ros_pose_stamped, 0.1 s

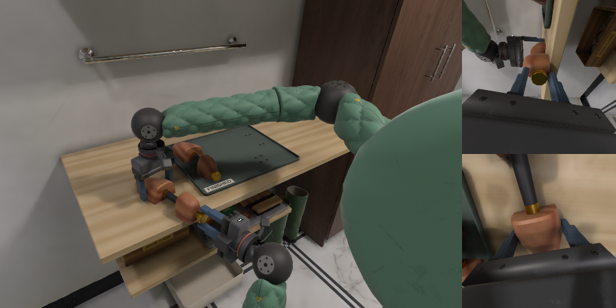R 737 118 15, 0 0 -100, -45 89 0, 83. L 566 30 22, 90 44 0, -8 16 -98, 40. Base. Camera 58 206 546, 77 -37 -52, -41 -91 4
right_pose: {position: {x: 0.7366, y: 0.1177, z: 0.0145}, orientation: {x: 0.232, y: -0.973, z: -0.002, w: 0.000}}
right_gripper: {position: 0.0829}
left_pose: {position: {x: 0.5657, y: 0.0300, z: 0.0218}, orientation: {x: -0.563, y: 0.429, z: -0.317, w: 0.631}}
left_gripper: {position: 0.0405}
base: {forward: 0.0000, left: 0.0000, turn_left: 0.000}

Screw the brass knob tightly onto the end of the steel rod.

right_pose: {position: {x: 0.7366, y: 0.1177, z: 0.0142}, orientation: {x: 0.233, y: -0.973, z: -0.002, w: 0.001}}
right_gripper: {position: 0.0731}
left_pose: {position: {x: 0.5657, y: 0.0298, z: 0.0216}, orientation: {x: -0.600, y: 0.372, z: -0.376, w: 0.599}}
left_gripper: {position: 0.0215}
